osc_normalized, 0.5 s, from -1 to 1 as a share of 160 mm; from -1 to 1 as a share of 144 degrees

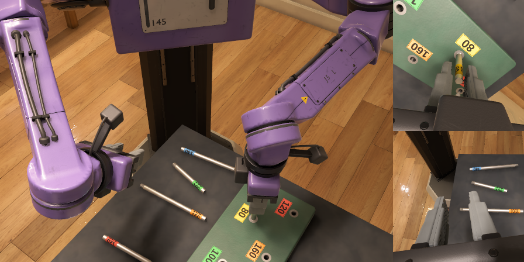R 486 -159 177, -66 37 -65, 50 87 -1, 30. L 564 62 84, -1 0 -100, -97 25 1, 20. Camera 964 -117 778, -64 11 -76, 17 98 -1

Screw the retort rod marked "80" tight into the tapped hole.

[0.000, 0.000, 0.000, 0.000, 0.000, 0.000, 0.37, 0.001, 0.001, 0.000, 0.001, 0.003, 0.416, 0.58]
